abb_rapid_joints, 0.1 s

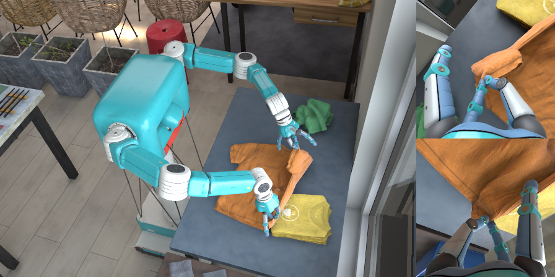R joints 96 49 -106 74 104 -57 40, 603 -263 85, 19 1 -98, 98 0 19, 0, tips 0 -1 124, 83 0 119, 0 11 127, -75 0 122. L joints 83 24 -64 65 -115 74 -33, 635 46 137, 41 -13 -90, -4 -99 13, 0, tips 0 4 124, 75 0 122, 0 -3 127, -76 0 122. Torso joints 411. Base. Camera 765 -1001 1369, -30 60 -74, 94 32 -12
T_ROB_R: MoveAbsJ [96.1,49.0,-106.5,73.8,104.0,-57.3,40.1], vmax, fine, tool0;
T_ROB_R: g_MoveTo 0.0;
T_ROB_R: Set_thumb [0.0,-0.8,123.8];
T_ROB_R: Set_index [82.8,0.0,119.0];
T_ROB_R: Set_middle [0.0,10.7,127.1];
T_ROB_R: Set_ring [-75.2,0.0,122.1];
T_ROB_L: MoveAbsJ [83.3,24.0,-64.1,64.9,-115.3,74.0,-33.4], vmax, fine, tool0;
T_ROB_L: g_MoveTo 0.0;
T_ROB_L: Set_thumb [0.0,4.1,124.1];
T_ROB_L: Set_index [75.4,0.0,121.5];
T_ROB_L: Set_middle [0.0,-3.3,126.8];
T_ROB_L: Set_ring [-75.7,0.0,121.9];
Set_torso [411.0];
Set_base [0.0,0.0,0.0];

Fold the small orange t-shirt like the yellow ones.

T_ROB_R: MoveAbsJ [95.8,49.1,-106.6,74.7,104.0,-57.7,40.6], vmax, fine, tool0;
T_ROB_R: Set_thumb [0.0,31.2,93.9];
T_ROB_R: Set_index [84.3,0.0,117.3];
T_ROB_R: Set_middle [0.0,-36.6,75.2];
T_ROB_R: Set_ring [-74.9,0.0,122.2];
T_ROB_L: MoveAbsJ [82.9,24.1,-64.0,65.9,-112.2,77.9,-33.3], vmax, fine, tool0;
T_ROB_L: Set_thumb [0.0,-28.4,94.5];
T_ROB_L: Set_index [75.5,0.0,121.4];
T_ROB_L: Set_middle [0.0,46.5,73.8];
T_ROB_L: Set_ring [-75.7,0.0,121.7];
Set_base [-0.2,0.0,0.0];
